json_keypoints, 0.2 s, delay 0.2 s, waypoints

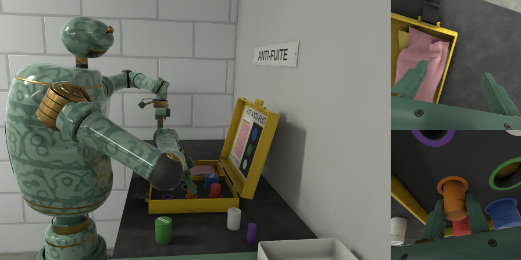R 443 -61 881, 47 -2 -88, 2 100 0, 29. L 340 290 1006, -1 0 -100, 0 100 0, 80. Base. Camera 284 -1053 1328, 16 96 -22, 99 -16 2
{"right": {"points": [386.7, -59.0, 986.7, 442.3, -85.4, 880.7, 443.5, -36.5, 880.5]}, "left": {"points": [340.8, 289.8, 1125.7, 340.2, 339.7, 1005.6, 340.3, 239.4, 1005.8]}, "base": [0.0, 0.0, 0.000]}

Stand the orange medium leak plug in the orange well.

{"right": {"points": [387.6, -58.8, 978.0, 442.6, -83.5, 871.9, 443.8, -38.4, 871.6]}, "left": {"points": [341.5, 289.7, 1125.5, 340.8, 339.6, 1005.4, 340.9, 239.3, 1005.6]}, "base": [-0.1, -0.4, -0.001]}
